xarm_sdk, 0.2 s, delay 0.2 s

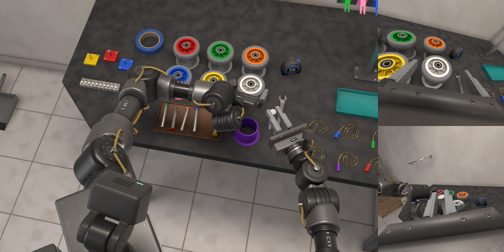R 559 276 1113, 0 100 0, 100 0 0, 17. L 594 485 929, 67 61 -43, 69 -72 6, 110. Camera 137 -264 2235, 15 46 -87, 92 -38 -5
right.set_servo_cartesian([559.1, 276.4, 1112.5, 143.7, -89.8, 126.4])
right.set_gripper_position(130)
left.set_servo_cartesian([594.4, 485.4, 929.3, 172.0, -64.3, 51.2])
left.set_gripper_position(850)

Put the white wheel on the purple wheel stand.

right.set_servo_cartesian([558.7, 276.3, 1113.1, 120.0, -89.8, 150.1])
right.set_gripper_position(0)
left.set_servo_cartesian([593.7, 488.3, 924.8, 180.2, -65.2, 44.9])
